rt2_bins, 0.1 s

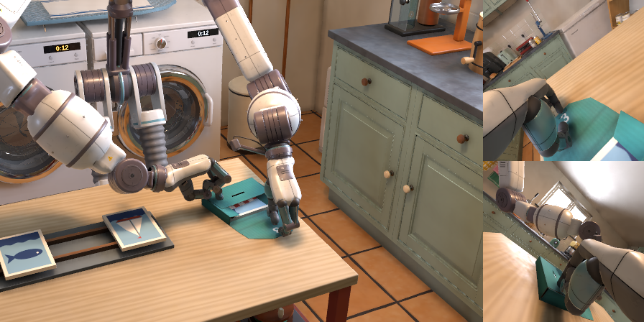R 647 69 42, 13 65 -75, -3 76 65, 0, tips 30 55 100, 27 51 150, 8 54 93. L 782 169 3, 3 1 -100, -100 4 -3, 11, tips 24 -36 133, 26 -81 136, 9 -54 93. Base. Camera 2025 -499 937, -80 36 -47, 39 92 4

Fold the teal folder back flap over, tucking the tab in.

0 128 128 129 128 128 128 255 128 128 128 128 128 128 128 128 128 128 128 134 125 126 123 226 128 130 128 128 125 127 128 128 128 128 128 128
